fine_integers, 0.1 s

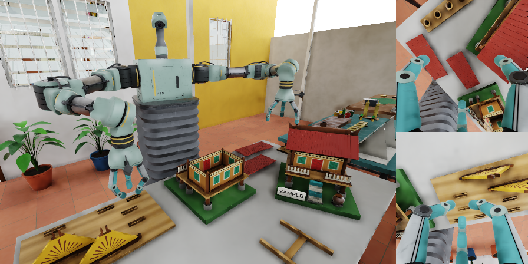R 544 -274 174, -2 0 -100, -52 -85 1, 32, tips 0 -24 147, 21 12 147, -21 12 147. L 406 499 262, 0 0 -100, 98 21 0, 134, tips 0 75 147, 65 -38 147, -65 -37 147. Base. Camera 1090 -295 530, -86 40 -33, 43 90 -2
54416,-27362,17385,30161,-8442,-308,3179,0,-2372,14652,2060,1185,14692,-2087,1224,14681,40575,49857,26211,-19772,-24394,-56,13387,0,7471,14681,6516,-3751,14658,-6490,-3741,14685,0,0,0

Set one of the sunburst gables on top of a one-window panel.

55664,-29344,17176,29246,-11212,-192,3167,0,-2377,14665,2050,1191,14687,-2017,1200,14688,40580,49844,26214,-19770,-24391,-61,13418,0,7497,14674,6456,-3778,14652,-6462,-3692,14668,0,1,1
